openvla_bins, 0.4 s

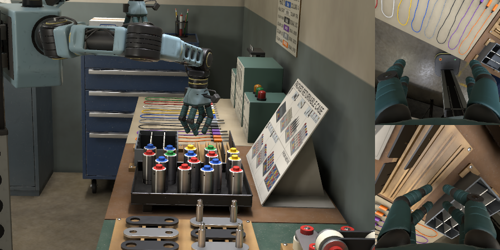R 26 13 1889, -4 96 26, -74 15 -66, 18, tips 19 -17 131, 19 17 131, -19 17 131, -19 -17 131. L -188 -320 2228, -3 97 25, 44 24 -86, 112, tips 19 66 131, 19 -66 131, -19 -66 131, -19 66 131. Base. Camera 603, 3 -97 -26

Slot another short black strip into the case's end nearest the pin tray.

174 146 95 125 225 153 41 128 128 128 128 128 128 128 128 128 128 128 128 128 128 128 128 128 128 255 128 128 128 128 128 128 128 128 128 128 128 128 128 128 128
